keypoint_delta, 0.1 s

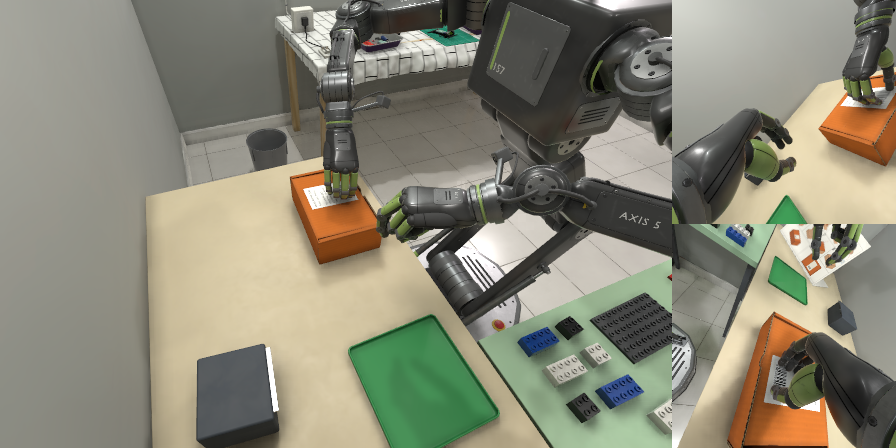R 29 544 637, -1 100 4, 10 4 -99, 30, tips 15 24 125, 21 69 125, 4 69 125, -13 70 122, -28 73 109. L 106 443 400, -42 91 7, 89 42 -16, 19, tips 15 -30 125, 24 -64 126, 6 -64 126, -10 -40 66, -22 -39 60. Base. Camera 1415, 0 73 69, 100 -1 0

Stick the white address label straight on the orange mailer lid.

R499491499500500506501501497t500500500i500502500m499503501 L500500500504502499496498501t501500500m500500500r500500499l500500499 B500500500
